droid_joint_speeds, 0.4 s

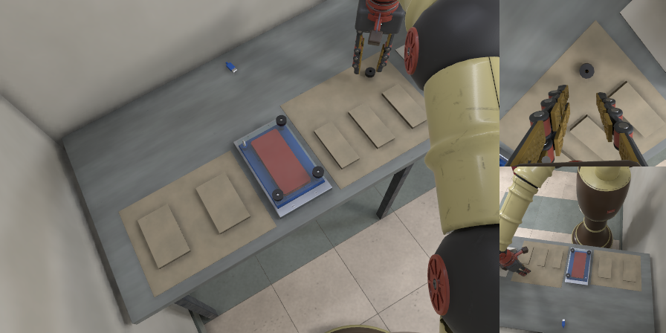R joints 58 56 18 49 1 58 11, 443 -665 87, 0 2 -100, -93 -36 0, 38. Torso joints 330. Base. Camera 236 -27 900, 33 -29 -90, -82 -55 -13

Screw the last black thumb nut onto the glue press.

[0.03, 0.22, -0.14, -0.24, 0.00, 0.15, -0.37, 0.71, 0.000, 0.000, 0.000, 0.000]
